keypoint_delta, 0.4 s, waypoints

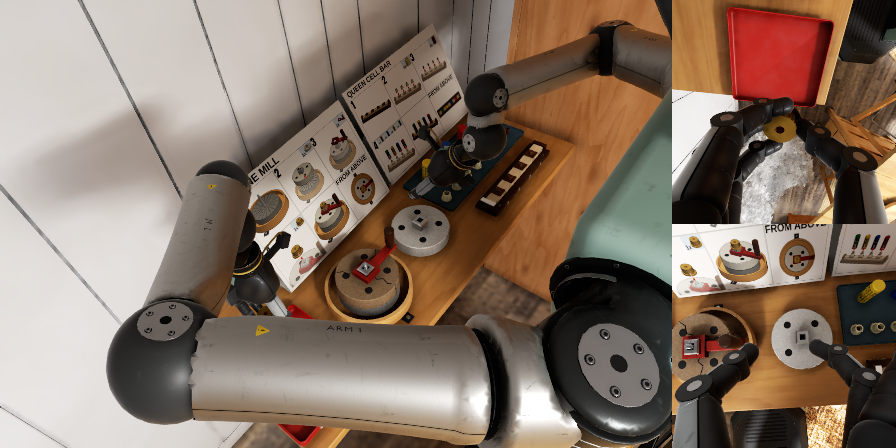R 90 805 810, -43 82 38, 67 0 74, 49, tips 0 -34 145, 23 103 129, 0 32 147, -23 103 129. L -219 747 468, 0 100 0, 77 0 -64, 27, tips 0 19 144, 23 -1 144, 0 -25 147, -23 -7 145. Base. Camera 1038, -10 74 66, 99 13 0

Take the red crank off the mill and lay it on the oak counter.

R453515433497501495503502502t500500500i500500500m500500500r500500500 L478488471488500508511500489t500490496i500500500m500513496r500502499 B500500500
